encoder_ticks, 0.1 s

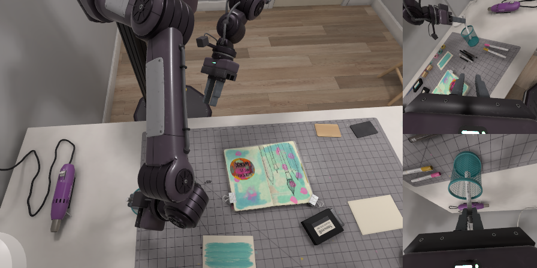R joints 108 3 130 62 45 78 -26, 461 -518 150, -62 -31 -72, 54 -84 -10, 10. L joints 94 22 -96 114 -35 -17 -116, 425 -175 191, 27 -73 -63, -84 14 -52, 25. Torso joints 634. Camera 656 -494 718, -30 36 -88, 76 65 1
3279,2080,3527,2756,2561,2936,1748,10,3118,2297,951,3349,1647,1858,724,25,634

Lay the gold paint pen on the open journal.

3254,2084,3530,2749,2553,2915,1750,0,3085,2242,950,3345,1642,1768,831,25,634
